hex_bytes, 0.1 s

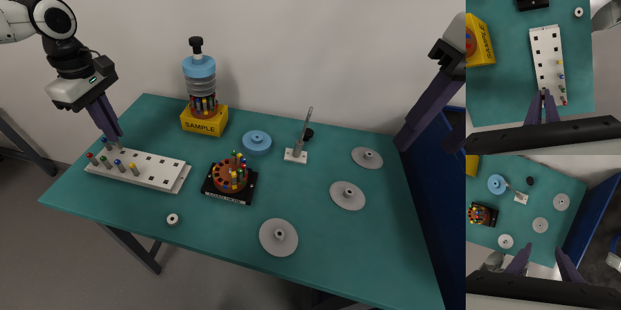R 295 234 233, 0 100 0, 100 0 -8, 60. L -296 373 398, 0 100 0, -28 0 -96, 9. Base. Head 5 49. Camera 462, 0 75 66, 100 0 0

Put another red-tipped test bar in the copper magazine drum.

8008008008008008008718717F06F2801804901FFF800800800800800
